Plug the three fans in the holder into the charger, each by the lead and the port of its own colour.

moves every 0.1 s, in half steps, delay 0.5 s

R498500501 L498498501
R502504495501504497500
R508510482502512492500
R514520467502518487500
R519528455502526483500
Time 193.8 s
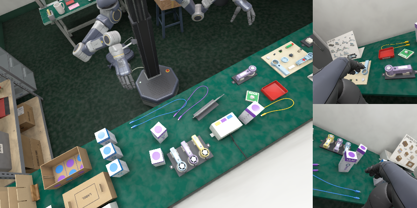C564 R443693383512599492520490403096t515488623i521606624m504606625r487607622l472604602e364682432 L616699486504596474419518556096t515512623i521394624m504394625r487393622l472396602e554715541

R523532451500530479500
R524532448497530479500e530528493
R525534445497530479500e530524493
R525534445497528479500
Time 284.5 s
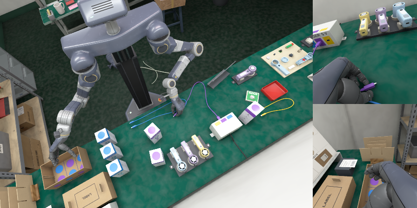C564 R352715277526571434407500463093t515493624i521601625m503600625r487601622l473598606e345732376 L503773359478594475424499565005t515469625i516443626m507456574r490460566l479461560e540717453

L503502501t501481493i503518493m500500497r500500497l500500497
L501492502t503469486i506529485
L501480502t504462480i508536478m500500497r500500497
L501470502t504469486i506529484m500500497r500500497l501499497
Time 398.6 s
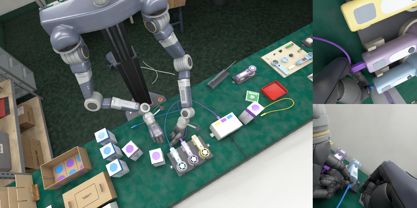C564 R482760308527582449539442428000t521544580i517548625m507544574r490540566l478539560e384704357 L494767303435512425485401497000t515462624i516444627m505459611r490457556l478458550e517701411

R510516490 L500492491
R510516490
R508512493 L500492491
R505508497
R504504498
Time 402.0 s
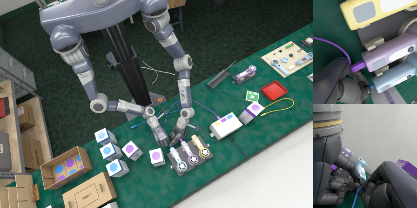C564 R488765304527582450539443428000t521544580i518541622m507544574r490540566l478539560e394702352 L494767303435512425485401497000t515461624i516443627m505458612r490457556l478458550e517701411

hold
Ri497515505
Ri497515505
R503498489i497516505
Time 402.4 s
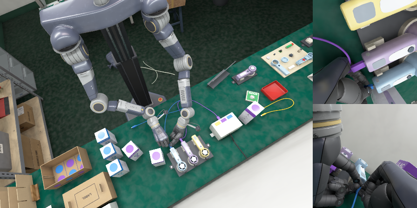C564 R488765303527582450539443428000t521544580i519539620m507544574r490540566l478539560e395702352 L494767303435512425485401497000t515461624i516443627m505458612r490457556l478458550e517701411

Ri497517505 L501492490
R504496486i497519505 L500492488
R503496485 L502492487
R505496484i496520505 L501492486
R506496481i496521506
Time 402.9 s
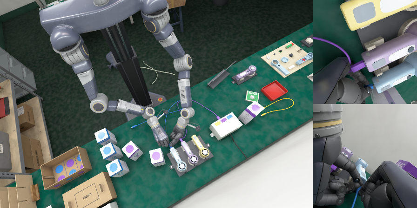C564 R488765304527582450539443428000t521543581i519540622m507544574r490540566l478539560e394702352 L494767303435512425485401497000t515461624i516443627m505458612r490457556l478458550e517701411

Ri496523506 L503494485
Ri496524506
Ri496525506
Ri496526506
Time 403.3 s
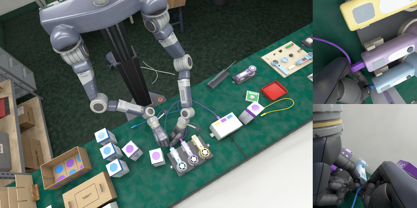C564 R488765304527582450540443428000t520543581i519540621m507544574r490540566l478539560e395702352 L494767303435512425485401497000t515460624i516443627m505458612r490457556l478458550e518701411

Ri495527506
Ri495528506
Ri495529506
R505500484i495529506
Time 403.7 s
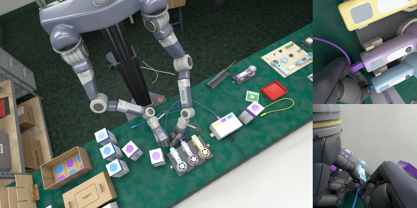C564 R489765303527582450540443428000t520543581i519540621m507544574r490540566l478539560e395701352 L494766302435512425485401497000t516460624i516443627m505458611r490457556l478458550e518700410

R507498483i495530506 L503494489m500501500
Ri495531506
R505498484i495532506
R501500490i495533506
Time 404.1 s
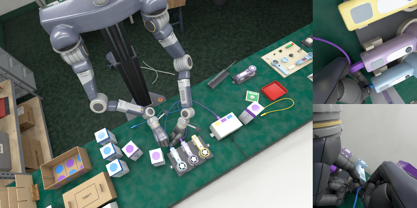C564 R488765303527582450540443428000t520543581i518540622m507544574r490540566l478539560e395701352 L494766302435512425485401497000t516460624i516443627m505458612r490457556l478458550e518700410

R497500495i495534506
R494500497i495535505
R489496497i495534504 L504496491
R483484498i495531503 L503496494
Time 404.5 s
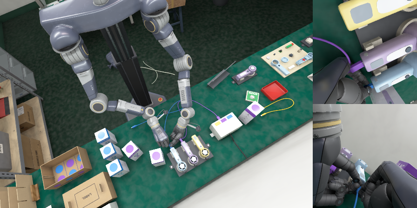C564 R488764303527582450540443428000t520543581i518541622m507544574r490540566l478539560e395701351 L494766302435512425485401497000t516460624i516443627m505459612r490457556l478458550e518700410

R479472495i496529502e466504505 L502496499
R478468501i499503500e464504506 L501496502
R480472509i503482498 L500498504
R489484508i503478497 L497498506
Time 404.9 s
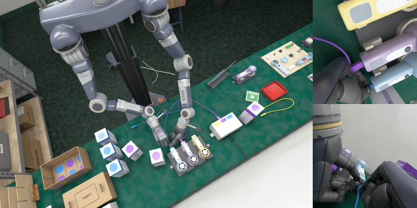C564 R487764305527582450540443428000t521544580i517548625m507544574r490540566l478539560e393702353 L494766302435511425486401498000t516460624i516443627m505459612r490457556l478458550e518700410

Ri502484497 L497498506
Ri501491498 L497498506
Le506496499
R496498502
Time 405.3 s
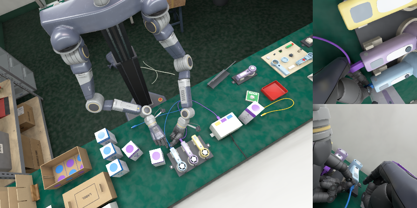C564 R484760304527582449539443428000t521544580i513573629m507544574r490540566l478539560e386703354 L494766302435511425486401497000t517460624i516443627m505459612r490457556l478458550e518701412

L497498504500500500500
hold
hold
hold
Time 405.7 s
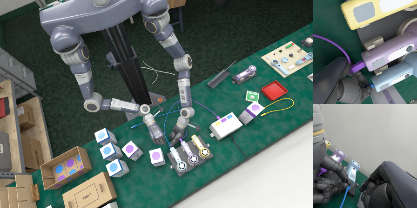C564 R482758305527582449539443428000t521544580i517550625m507544574r490540566l478539560e384704355 L494766303435511425485401498000t518460624i516443627m505459611r490457556l478458550e517702413

hold
R483480502502508499500 L499498503t497509500i500495498m501502474r500502510l501502508
R465460503505516497500 Lt496515500i499489497m501498463
R447444504507524496500 L499496503t495516500i499487496m501496469
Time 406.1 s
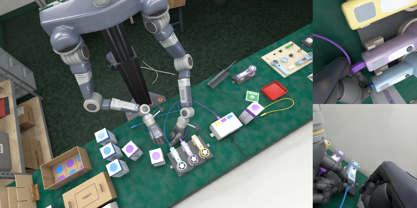C564 R482758305527582449539443428000t521544580i517546624m507544574r490540566l478539560e384704356 L494766303435511425485401498000t518460624i516443627m505459611r490457556l478458550e518701413

R435430501507530496500e464508538 L501494502t498510500i499489498m501497489r500500502l500501503
R427426496509534495500e469506531 Lt500501500i499498501m500499499r500500501
R426430490509536495500e475504525 L499498503t501497500i500502502m500499499
R423434485509536495500 L492498515m500498498
R422436483511536494500 L488496532i500503501m500499499
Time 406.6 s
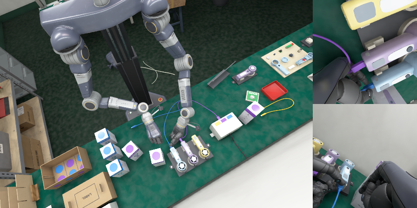C564 R477752305524583449532444424000t521544580i517546624m507544574r490540566l478539560e381705359 L494766303435511425486401498006t515469624i516438624m506460581r490460565l479460557e518701413

R420438482511536494500 L494492547m500499499
R418440479511536494500 L503488551
R416446475510534493500 L512476543
R414450472509534491500 L518466533e499502539
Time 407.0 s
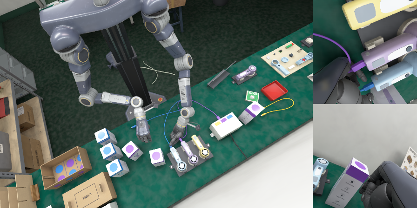C564 R461737304514585450509449415000t521544580i517546624m507544574r490540566l478539560e374706366 L494766304435511425485401498014t514473624i515432625m506457575r490460566l479461559e518701413

R412454468508536489500 L514460522
R412460468507536487500 L505460513
R409464467506534485500 L498476505
R408466468505532484500 L497492504
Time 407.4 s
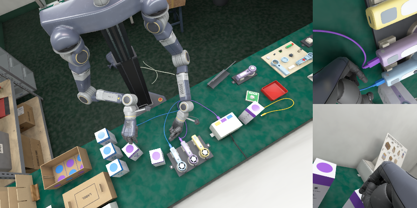C564 R443724300506589455483456412000t521544580i517546624m507544574r490540566l478539560e371707370 L493764313435511425485401498013t515473624i515434626m506456574r490460566l479461559e515704423

R406470469502532483500e490496499
R404474470501532481500e487496500
R402478471498530480500e490500510
R402482474495528478500e491502516
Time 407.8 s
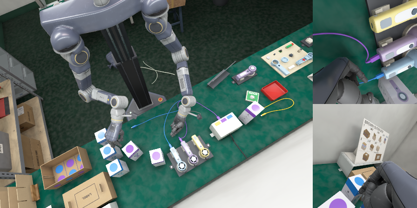C564 R424714293503591459456464417000t521544580i517546624m507544574r490540566l478539560e371707374 L496756317435511425485401498013t515473624i515434626m506456574r490460566l479461559e514705431

R399484478492526477500e495502523
R398484480490524478500e499504528
R400486484488522477500e505504529
R400488488485522476500e506504528
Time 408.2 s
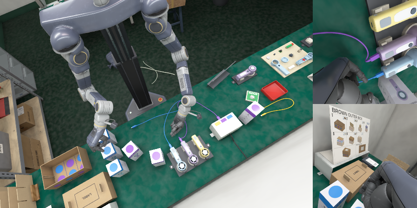C564 R403708286507591460433474430000t521544580i517546624m507544574r490540566l478539560e370707375 L496755317435511425485401498013t515473624i515434626m506456574r490460566l479461559e514704431

R398488492484520475500e519506526
R399490494484518475500e532508517
R412490498484516479500e527506508
R430490502487512484500e514504501
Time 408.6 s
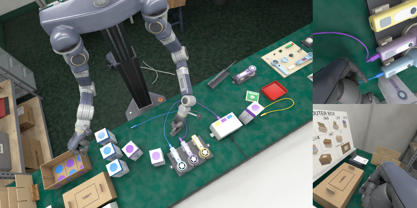C564 R381705280514587452418483446000t521544580i517546624m507544574r490540566l478539560e369707380 L496755317435511425485401498013t515473624i515434626m506456574r490460566l479461559e514704431

R447492504492508489500e508502498
R467494502493506492500
R483498502497504495500
R495498503
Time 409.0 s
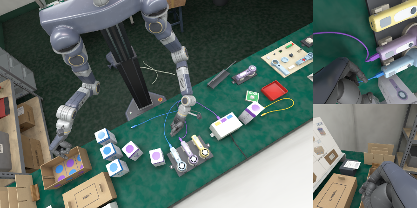C564 R359702278522577440409495460000t521544580i517546624m507544574r490540566l478539560e373709385 L496755317435511425485401498013t515473624i515434626m506456574r490460566l479461559e514704431

hold
hold
hold
hold
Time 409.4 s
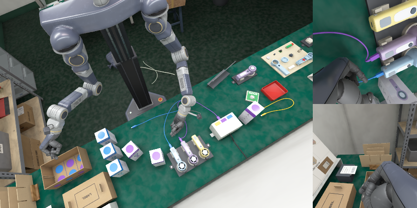C564 R349700277525571434406500465000t521544580i517546624m507544574r490540566l478539560e375709385 L496755317435511425485401498013t515473624i515434626m506456574r490460566l479461559e514704431

R502500504
hold
R502498504
hold
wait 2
